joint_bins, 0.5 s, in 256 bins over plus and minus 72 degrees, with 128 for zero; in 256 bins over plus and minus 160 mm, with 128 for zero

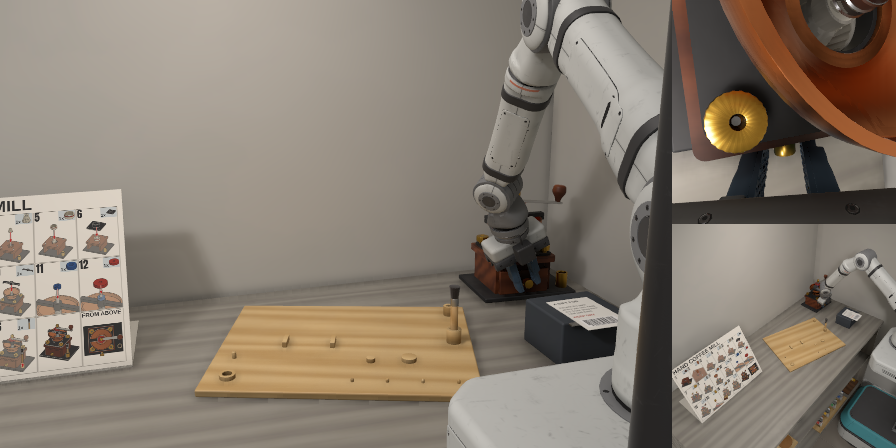R joints 10 54 91 -52 28 37, 684 -191 43, 20 -41 -89, -7 -91 41, 26. Torso joints 512. Base. Camera -391 449 488, 94 -23 -26, -25 -97 -3

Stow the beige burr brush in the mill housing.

127 116 136 136 131 126 60 128 128 128 128
